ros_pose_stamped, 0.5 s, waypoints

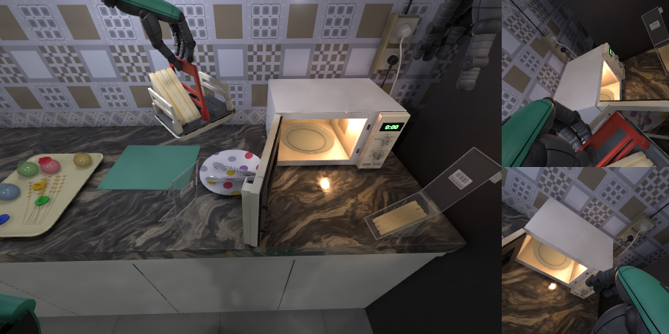R 429 -203 503, 0 0 -100, 100 0 0, 96, tips 15 -12 123, 21 106 124, 4 106 125, -13 107 122, -28 104 102. L 530 230 453, 7 -12 -99, -59 79 -14, 0, tips 16 -44 123, 22 -60 124, 4 -56 125, -13 -54 121, -28 -57 109. Base. Head 8 43. Camera 85 12 597, 72 11 -68, 15 -99 0
right_pose: {position: {x: 0.4290, y: -0.2035, z: 0.5030}, orientation: {x: -0.707, y: -0.707, z: -0.002, w: 0.000}}
right_gripper: {position: 0.0960}
right_thumb: {thumb_x: 0.0149, thumb_y: -0.0120, thumb_z: 0.1231}
right_index: {index_x: 0.0211, index_y: 0.1056, index_z: 0.1242}
right_middle: {middle_x: 0.0039, middle_y: 0.1063, middle_z: 0.1253}
right_ring: {ring_x: -0.0126, ring_y: 0.1067, ring_z: 0.1216}
right_little: {little_x: -0.0282, little_y: 0.1044, little_z: 0.1022}
left_pose: {position: {x: 0.5298, y: 0.2304, z: 0.4531}, orientation: {x: -0.314, y: 0.947, z: -0.068, w: 0.017}}
left_gripper: {position: 0.0000}
left_thumb: {thumb_x: 0.0161, thumb_y: -0.0444, thumb_z: 0.1230}
left_index: {index_x: 0.0223, index_y: -0.0597, index_z: 0.1242}
left_middle: {middle_x: 0.0038, middle_y: -0.0564, middle_z: 0.1247}
left_ring: {ring_x: -0.0126, ring_y: -0.0537, ring_z: 0.1213}
left_little: {little_x: -0.0279, little_y: -0.0569, little_z: 0.1093}
base: {forward: 0.0000, left: 0.0000, turn_left: 0.000}
head: {pan: 0.148, tilt: 0.747}

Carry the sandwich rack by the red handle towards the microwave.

right_pose: {position: {x: 0.4280, y: -0.2040, z: 0.5038}, orientation: {x: -0.707, y: -0.707, z: -0.003, w: 0.001}}
left_pose: {position: {x: 0.5449, y: 0.1322, z: 0.4548}, orientation: {x: -0.307, y: 0.949, z: -0.068, w: 0.019}}
left_thumb: {thumb_x: 0.0165, thumb_y: -0.0724, thumb_z: 0.1072}
left_index: {index_x: 0.0208, index_y: -0.0444, index_z: 0.1175}
left_middle: {middle_x: 0.0043, middle_y: -0.0471, middle_z: 0.1200}
left_ring: {ring_x: -0.0127, ring_y: -0.0510, ring_z: 0.1199}
left_little: {little_x: -0.0278, little_y: -0.0575, little_z: 0.1093}
base: {forward: -0.0001, left: -0.0001, turn_left: 0.000}
